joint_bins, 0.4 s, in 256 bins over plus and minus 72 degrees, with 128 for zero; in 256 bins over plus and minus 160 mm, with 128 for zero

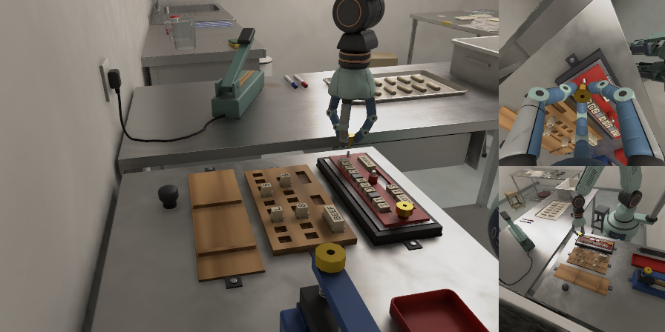R joints 39 16 123 9 36 -166, 299 -247 72, 1 1 -100, -51 86 1, 20, tips 0 -17 146, 16 10 146, -16 9 146. Torso joints 289. Base. Camera 560 527 420, -6 -89 -46, -100 8 -3

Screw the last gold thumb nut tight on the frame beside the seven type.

128 129 129 128 126 128 9 128 124 130 132 130 130 125 130 130 128 128 128 128
